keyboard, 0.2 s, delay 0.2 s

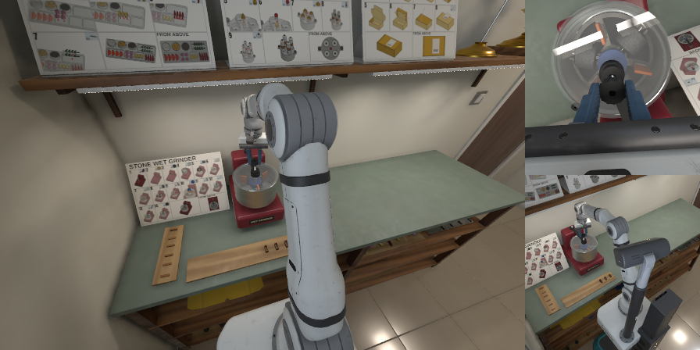R -33 429 624, 1 100 0, -100 1 0, 31. Base. Camera 731, 0 63 78, 100 0 0

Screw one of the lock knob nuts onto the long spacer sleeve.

> x12
